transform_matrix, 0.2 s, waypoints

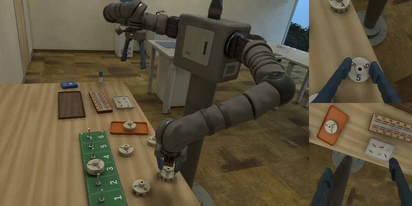R 347 -176 280, 0 0 -100, 20 -98 0, 124. L 485 311 50, -37 -33 -87, -67 74 0, 40. Camera 996 793 637, -58 -69 -44, -79 60 11
right matrix: 0.979 0.203 0.000 0.347 0.203 -0.979 0.000 -0.176 0.000 0.000 -1.000 0.280; gripper: 0.124
left matrix: -0.642 -0.669 -0.375 0.485 -0.580 0.743 -0.333 0.311 0.501 0.004 -0.865 0.050; gripper: 0.040

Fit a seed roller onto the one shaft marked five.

left matrix: -0.643 -0.669 -0.372 0.485 -0.581 0.743 -0.332 0.311 0.498 0.002 -0.867 0.044
